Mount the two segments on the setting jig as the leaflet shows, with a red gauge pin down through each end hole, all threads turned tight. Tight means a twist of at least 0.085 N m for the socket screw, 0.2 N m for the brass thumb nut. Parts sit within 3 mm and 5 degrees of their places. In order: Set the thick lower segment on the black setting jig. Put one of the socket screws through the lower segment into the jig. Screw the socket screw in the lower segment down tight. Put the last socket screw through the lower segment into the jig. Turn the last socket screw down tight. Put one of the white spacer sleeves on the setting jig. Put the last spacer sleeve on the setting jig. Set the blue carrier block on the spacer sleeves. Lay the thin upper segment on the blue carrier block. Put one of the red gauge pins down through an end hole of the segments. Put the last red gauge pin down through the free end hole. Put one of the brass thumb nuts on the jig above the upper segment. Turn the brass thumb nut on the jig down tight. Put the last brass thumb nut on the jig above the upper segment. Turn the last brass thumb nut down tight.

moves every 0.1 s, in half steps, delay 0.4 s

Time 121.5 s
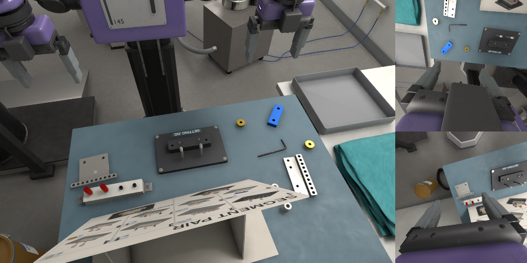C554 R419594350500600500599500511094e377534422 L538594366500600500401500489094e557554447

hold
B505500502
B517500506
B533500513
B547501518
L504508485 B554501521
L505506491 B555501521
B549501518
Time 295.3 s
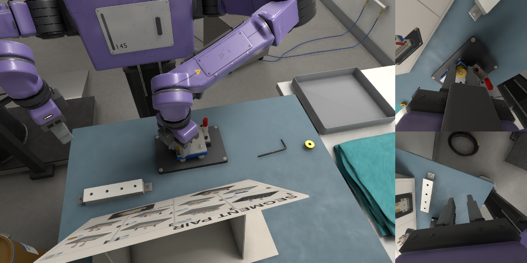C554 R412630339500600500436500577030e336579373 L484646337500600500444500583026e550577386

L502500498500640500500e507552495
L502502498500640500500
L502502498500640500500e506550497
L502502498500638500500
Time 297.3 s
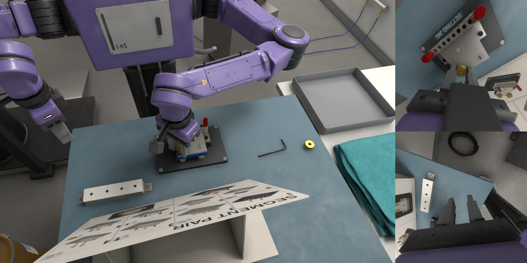C554 R412630339500600500436500577030e336579373 L484647337500600500578500437026e552602384

hold
hold
L502500500500502500510
L502500500500502500507
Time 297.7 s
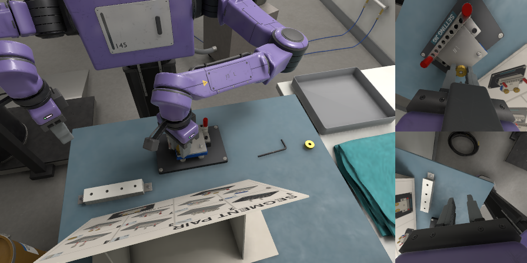C554 R412630339500600500436500577030e336578373 L484646337500600500569500428026e552604385

hold
hold
L498488502
L500468502
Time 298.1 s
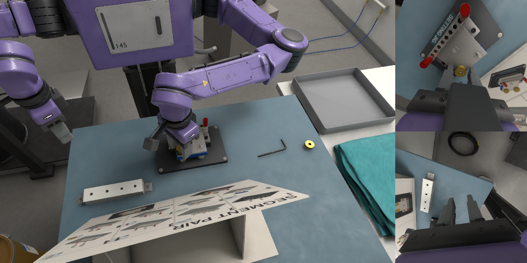C554 R412630339500600500436500577030e336578373 L484647337500600500569500427033e552604385

L523452502500486500500
L560450506500462500500e539462528
L601462511500434500513e564466554
L633478516500412500500e580474576
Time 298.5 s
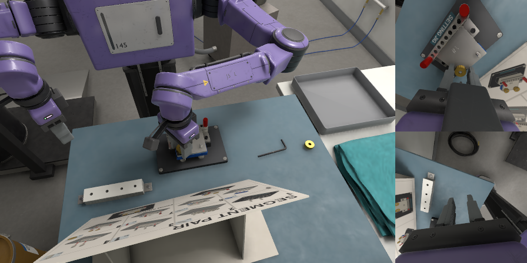C554 R412630339500600500436500577030e336578373 L484645337500600500568500427033e552602384

L653490517500398500500e582478590
L661496518500392500500e577482599
L661500518502390500500e568482600
L661500518502390500500e557490598
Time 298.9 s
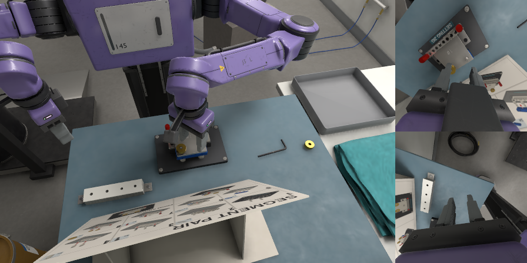C554 R412630339500600500436500577030e336579373 L502637339500600499591500459046e562596392

L661500518502390500500e546494592
L663500519502390498500e537496585
L663502519502392498500e530500580
L663502517500392498500
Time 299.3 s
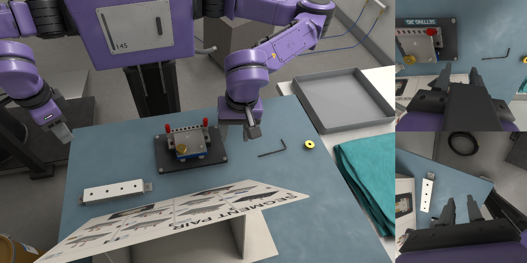C554 R412630339500600500436500577030e336579373 L526637341499600500599501516046e574594409

L655516517500394498500
L642536515500398498500
L614558513500412498500
L579572509500434498500
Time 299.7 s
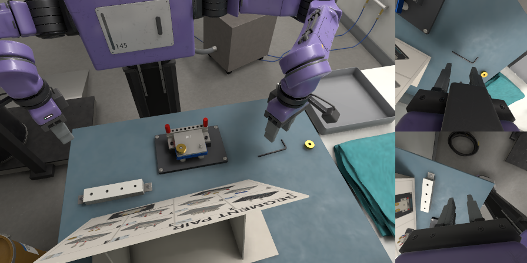C554 R412630339500600500436500577030e336578373 L554637344500600500569500573046e580593423

L543572505500458500500
L518560501
L506538499
hold
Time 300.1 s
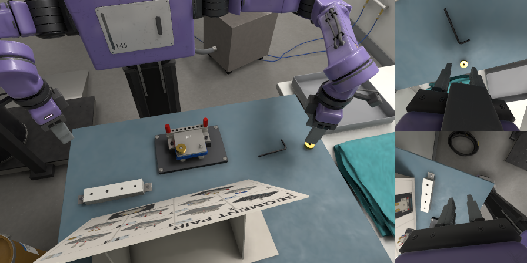C554 R412630339500600500436500577030e336578373 L576647347500600500517500599046e582595430

L500506500500500498500
hold
hold
hold
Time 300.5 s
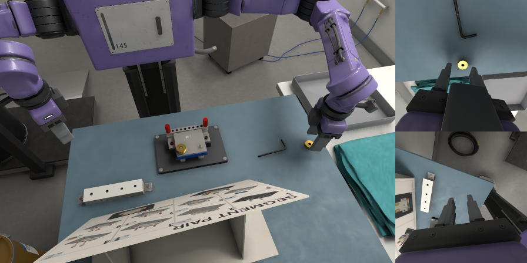C554 R412630339500600500436500577030e336578373 L578654347500600500512500599046e582596430

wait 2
L498502502
L497506505
L497512507
L497518507
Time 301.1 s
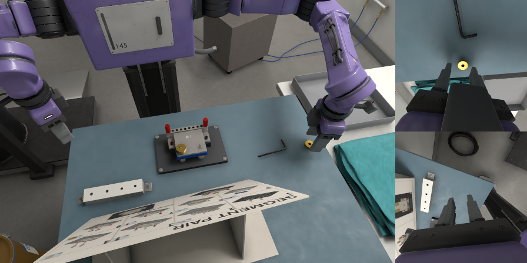C554 R412630339500600500436500577030e336578373 L578654347500600500512500599046e582596430

L499524504
L499526504
L500524502
L500520500
L500514500
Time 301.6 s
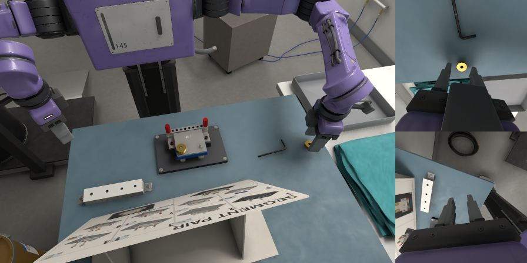C554 R412630339500600500436500577030e336578373 L577656348500600500512500599046e582597431

L500510500
hold
hold
hold
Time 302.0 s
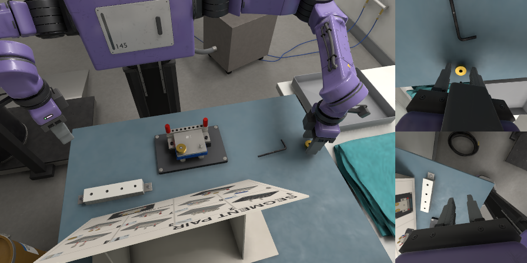C554 R412630339500600500436500577030e336578373 L577660348500600500512500599046e582598431

L500500500500500500460
L500500500500500500460
L500500500500500500468
hold
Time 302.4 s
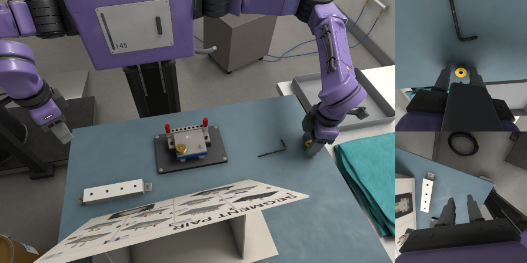C554 R412630339500600500436500577030e336578373 L577661348500600500512500599046e582598431

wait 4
L498478500500496500500
L496454501500490500500
L486420498500464500500e500486500
L469398497500436500500e499484492
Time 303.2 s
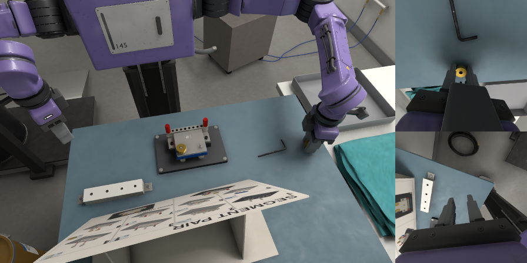C554 R412630339500600500436500577030e336578373 L577661348500600500512500599026e582598431

L440390494500412500500
L413398490500400500500
L386420487500396500500
L370442485500394502500
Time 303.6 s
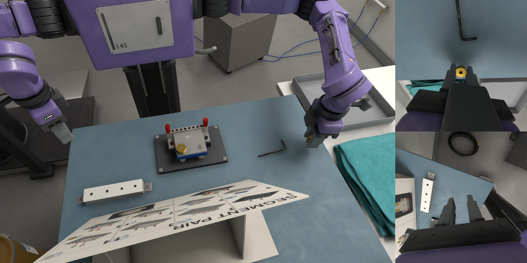C554 R412630339499600500436500577030e336579373 L574648348500600500487500599026e582596431

L360466485500394502500
L356480486500394502500e475462437
L354492486502394502500e470464432
L354498486500394502500e464460429
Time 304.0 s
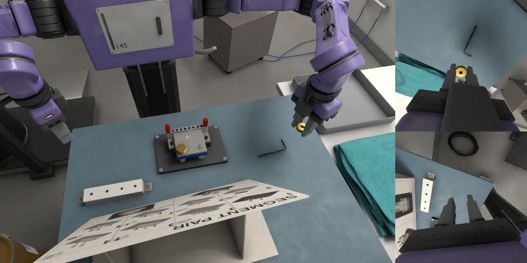C554 R412630339499600500436500577030e336579373 L558635346501600499438501578026e580590426

L353500484500394502500e455454426
L353500484500394500500e447452424
L358502485500396500500
L366506486498402500500
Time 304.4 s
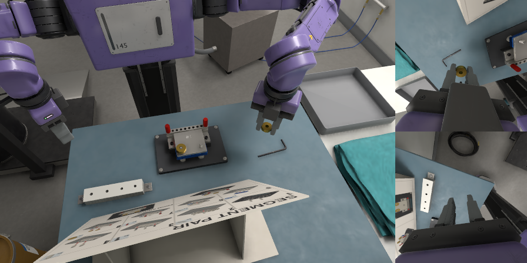C554 R412630339499600500436500577030e336579373 L533633343500600500404500526026e576583415

L389518488498424502500
L414532492498450502500e454486453
L449538496498474502500
L477536498
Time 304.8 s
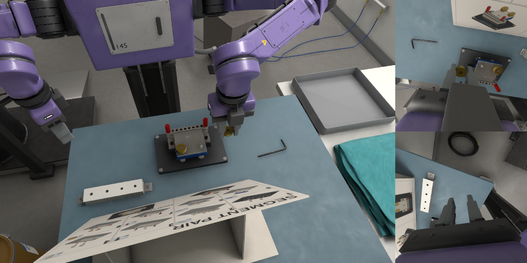C554 R412630339499600500436500577030e336579373 L509633341501600501406501466026e565574402

L494524499
hold
hold
hold
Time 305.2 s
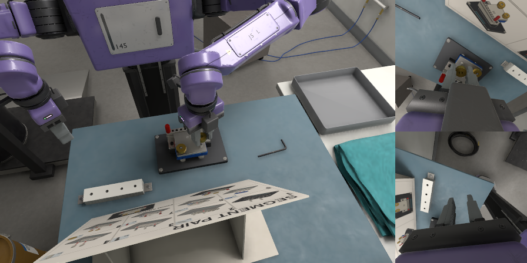C554 R412630339500600500436500577030e336579373 L497639340500600500417500445026e559573396

hold
hold
hold
L502502500
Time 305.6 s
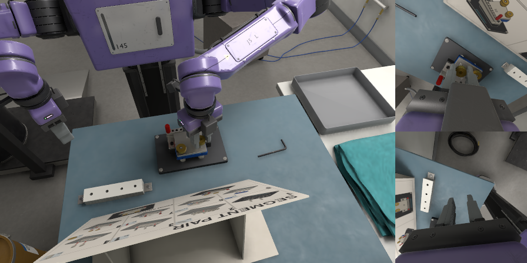C554 R412630339500600500436500577030e336579373 L497640340500600500416500445026e559573395

L502506500
L502510500
L502512500
L500514500
L500514500
L500514500
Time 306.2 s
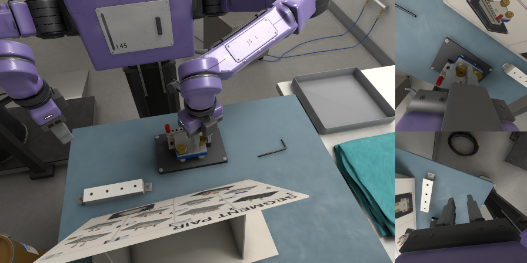C554 R412630339500600500436500577030e336579373 L497641340500600500416500445026e559574395

L500514500
L500510500
L500506500
hold
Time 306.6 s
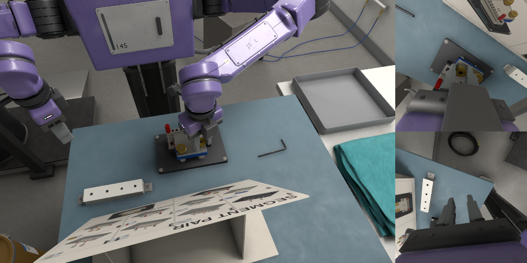C554 R412630339500600500436500577030e336579373 L497644339500600500416500445026e559575395

hold
L500500500500550500500e506520497
L500500500500600500500
L500500500500636500500e513546496
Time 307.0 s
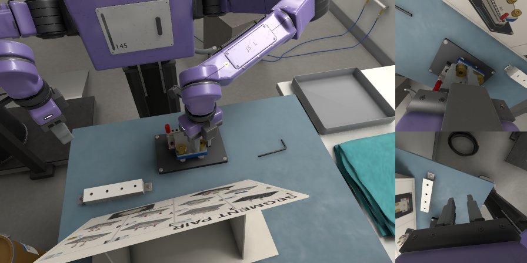C554 R412630339500600500436500577030e336579373 L497645339500600500416500445026e559575394

L500500500500646500500
L500500500500648500500e509550494
L500500500500650500500
L500500500500650500500e508548497
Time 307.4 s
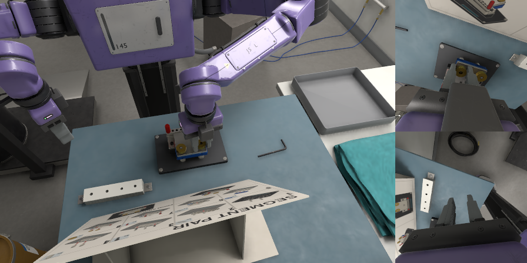C554 R412630339500600500436500577030e336579373 L497645339500600500400500498026e560579394

L502500500500650500500
L502500500500650500500e504542497
L502500500500650500500e504544499
L502500500500650500500
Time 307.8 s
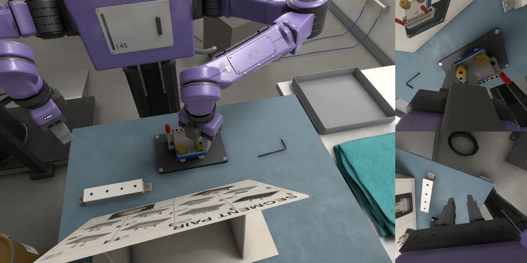C554 R412630339500600500436500577030e336579373 L497645340500600500436500577026e562587393

Re498502500 L502500500500650500500e500544498
L502500500500650500500
L502500500500650500500e495546497
L502500498500650500500
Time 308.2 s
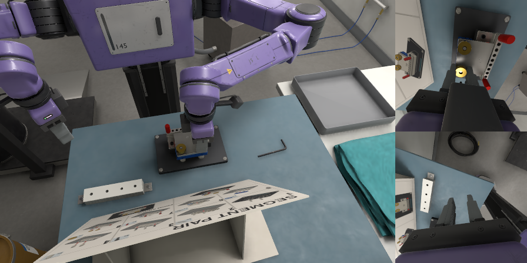C554 R412630339500600500436500577030e336579373 L497645340500600500509500600026e562594393

L502500498500650500500e494550499
L502500498498650500500
L502500498498648500500e490550500
L500500498500648500500
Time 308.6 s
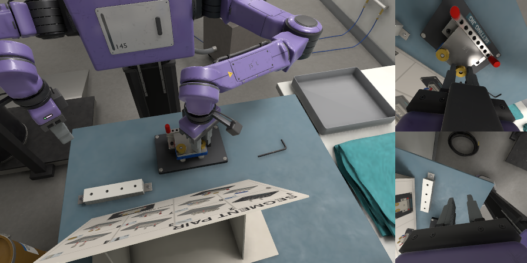C554 R412630339500600500436500577030e336579373 L497645340500600500589500545026e562602392

L500500498500650500500e486548498
L500500498500650502500e490536500
L500500498500650502500
L500500498500650502500
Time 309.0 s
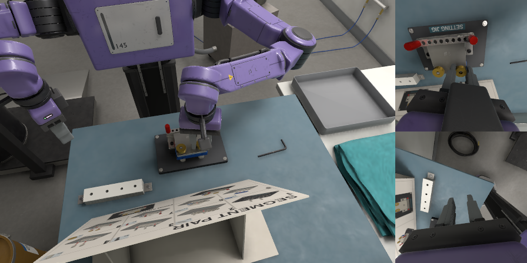C554 R412630339500600500436500577030e336579373 L497645340500600500591500459026e560610392

L500500498500642500500
L500500498500600500500
L500500500500544500510
L500500500500468500507e502496500
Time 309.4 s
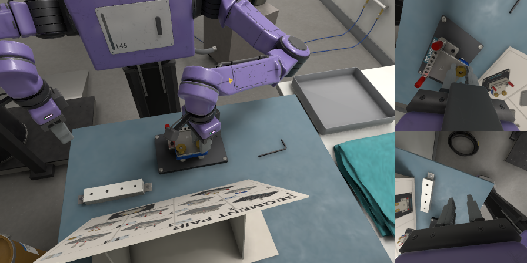C554 R412630339500600500436500577030e336579373 L497645340500600500525500403026e558616392

L498502500500406500500
L498500500500368500500
L498500500500354500500e519456503
L500498500500350500500
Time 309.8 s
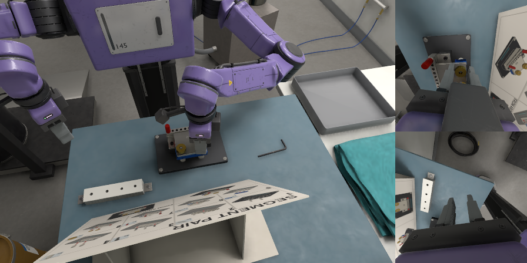C554 R412630339500600500436500577030e336579373 L498645340500600500507500400033e557618392

L500500500500350500500e512458502
L502500500500350500500
L500500500500350500500e511456502
L500498500500350500500
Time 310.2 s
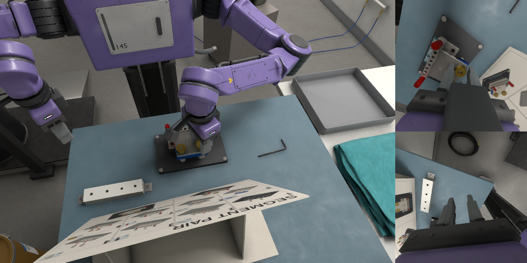C554 R412630339500600500436500577030e336579373 L497645340500600500573500432033e559611392

L500498502500352500500e507460503
L500498500500352500500
L500500500500350500500e502464502
L500500500500350500500
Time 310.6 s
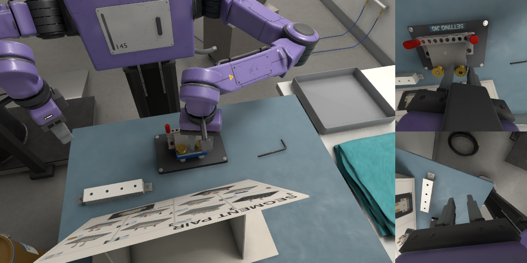C554 R412630339500600500436500577030e336579373 L497646339500600500599500515033e561603392

L500500500500350500500e498462500
L500500502500352500500
L500500502500350500500e499458504
L500498500500350500500e496458503
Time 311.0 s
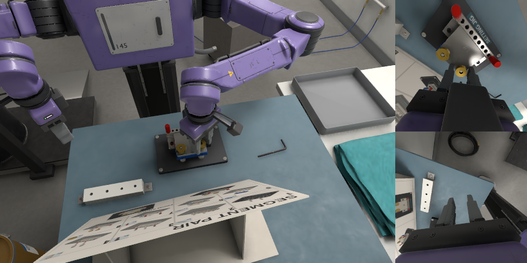C554 R412630339500600500436500577030e336579373 L497645339500600500540500591033e562596393

L500498500502350500500
L500500500502350500500e492460501
L500500500500350500500
L500500500500350500500e493460505
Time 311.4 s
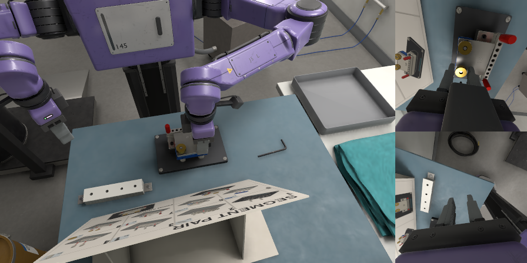C554 R412630339500600500436500577030e336579373 L497645340500600500464500593033e562588393

L500498500500352500500
L500500500500352500500e488460504
L500500500500360500500
L500500500500400500500
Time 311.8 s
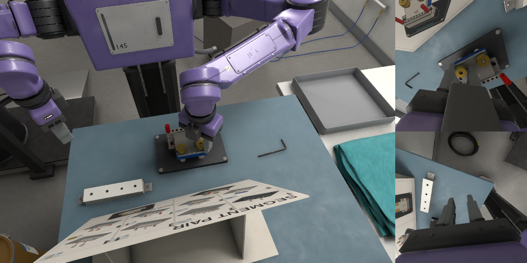C554 R412630339500600500436500577030e336579373 L497645340500600500402500519033e561581394

L500498500500456500467e498490502
L500498500500532500500
L500500500500594500500e514534498
L500500500500634500500
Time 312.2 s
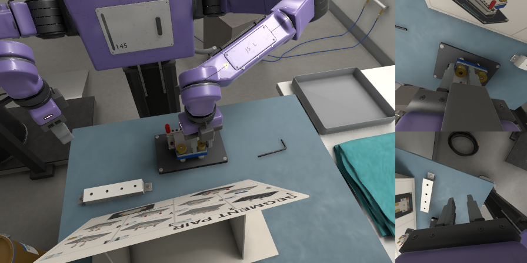C554 R412630339500600500436500577030e336579373 L497645339500600500415500448033e558574395

L500500500500648500500e516548497
L500500502500650502500
L500500502500650502500e512546498
L500500502500648500500e510542498
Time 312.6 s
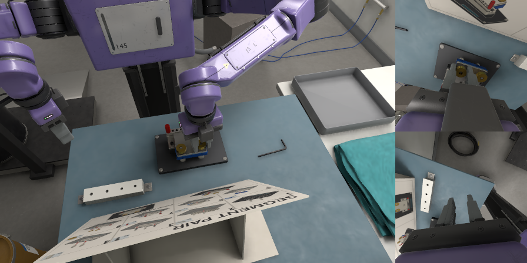C554 R412630339500600500436500577030e336579373 L497645339500600500401500487026e560577394

L502500500500648500500e508546497
L502500500500650500500
L502500500500650500500e506544499
L502500500500650500500
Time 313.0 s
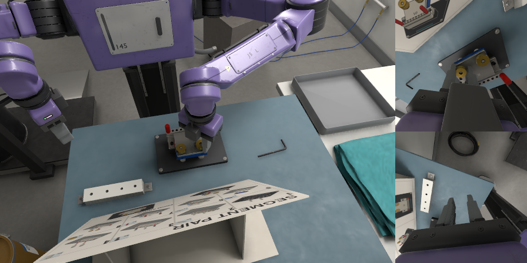C554 R412630339500600500436500577030e336579373 L497645339500600500428500569026e561585393

L502500500500650500500e504544499
L502500500500650500500
Re500498500 L502500500500650500500e498546498
L502500498500650500500
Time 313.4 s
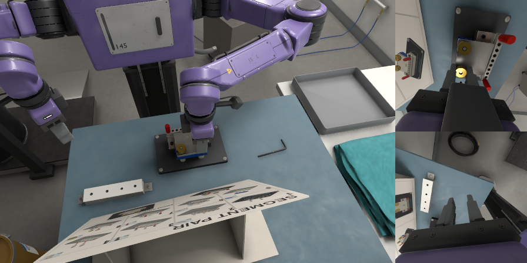C554 R412630339500600500436500577030e336579373 L497646340500600500520500598026e562592393

L502500498498650500500e496548499
L502500498498650500500
L502500498498648500500e492550499
L502500498500648500500
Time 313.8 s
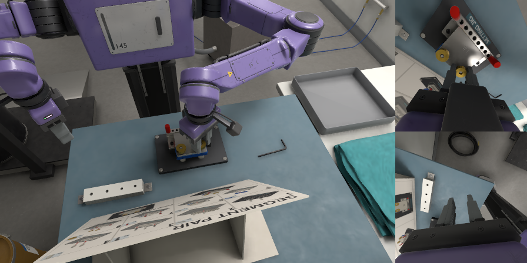C554 R412630339500600500436500577030e336579373 L497646340500600501589500545026e562600392

L500500498500650502500e488548498
L500500498500650502500
L500500498500650502500e484550499
L500500498500650502500
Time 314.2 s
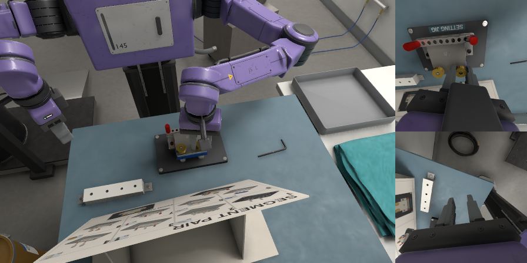C554 R412629339500600500436500577030e336579373 L497646340500600500595500470026e561607392

L500500498498642500500e480550499
L500500498498600500500
L500500498500552500500
hold
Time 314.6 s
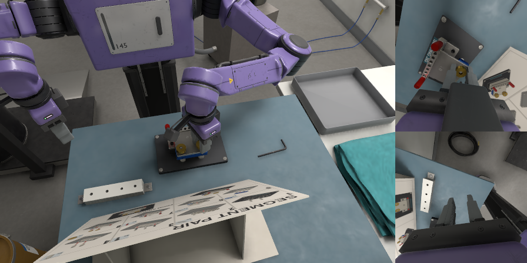C554 R412630339500600500436500577030e336579373 L498646340500600501536500407026e558615392

hold
hold
L500500500500450500510
L500500500500400500508e514470502
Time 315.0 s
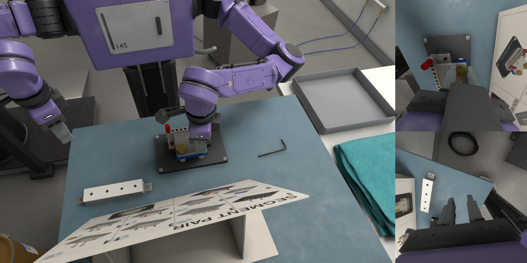C554 R412630339500600500436500577030e336579373 L498646340500600500492500400026e556619392

L498500500500362500500
L498498500498352500500e516456501
L498498500498350500500
L500498500500350500500e515458504
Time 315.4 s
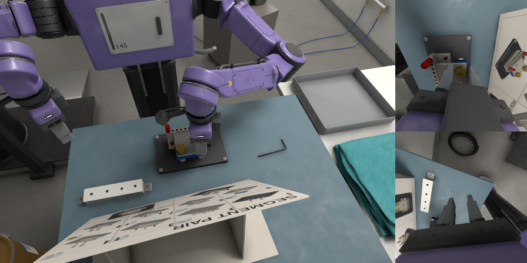C554 R412630339500600500436500577030e336579373 L498646339500600500515500401033e558617392

L500500500500350500500
L500500500500350500500e508458501
L500500500500352500500
L500500502500352500500e509460505
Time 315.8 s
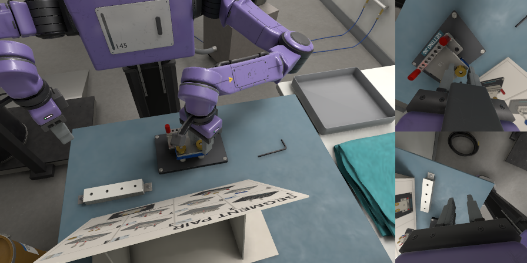C554 R412630339500600500436500577030e336579373 L497646339500600500587500450034e560609392

L500498500500350500500
L500500500500350500500e502460502
L500498500500350500500
L500500500500350500500e500464502
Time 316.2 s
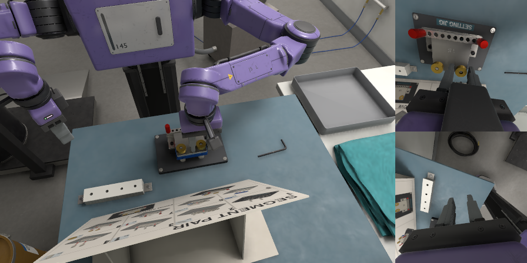C554 R412630339500600500436500577030e336579373 L497646339500600500593500536034e562601392

L500498500500350500500
L500500500500352500500e499460504
L500498500500352500500e496460503
L500500502500352500500
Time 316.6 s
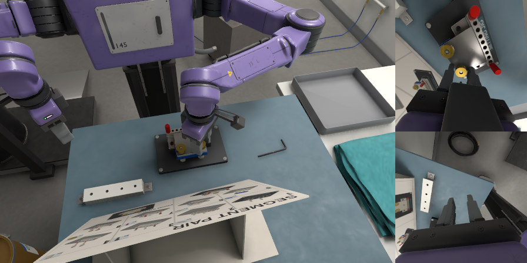C554 R412630339500600500436500577030e336578373 L497646339500600500530500595034e562594393

L500500500500350500500e494460503
L500500500500350500500
L500500500500350500500e493458505
L500498500500350500500
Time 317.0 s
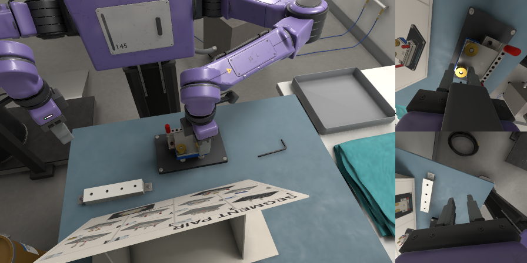C554 R412630339500600500436500577030e336579373 L497646339500600500436500577034e562587393

L500500502500350500500e488460504
L500498500500358500500
L500500500500400502500
L500498500500456502467
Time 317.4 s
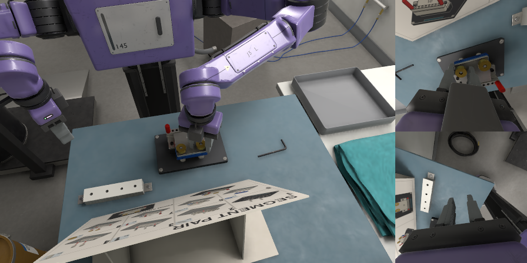C554 R412630339499600500436500577030e336579373 L497646339500600500400500508034e560579394

L500500500500534500500e506516499
L500500500500596500500
L500500500500634500500e515546495
L500500500500646500500
